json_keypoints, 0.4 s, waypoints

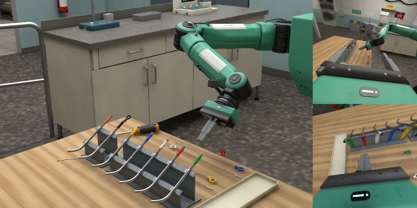R 698 -37 943, 79 7 -60, 9 -100 0, 0. L 602 291 1124, 21 -98 -7, -98 -20 -3, 110. Camera 1505 825 1492, -56 -75 -35, -80 60 -2
{"right": {"points": [603.0, -45.5, 1015.8, 697.4, -27.0, 943.4, 699.2, -46.9, 943.4]}, "left": {"points": [577.5, 408.5, 1132.7, 538.6, 278.1, 1121.7, 665.8, 304.7, 1125.8]}}

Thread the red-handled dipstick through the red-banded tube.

{"right": {"points": [638.7, -42.9, 1039.0, 718.9, -25.4, 950.8, 720.7, -45.8, 950.8]}, "left": {"points": [577.4, 408.5, 1132.8, 538.5, 278.1, 1121.7, 665.7, 304.7, 1125.9]}}
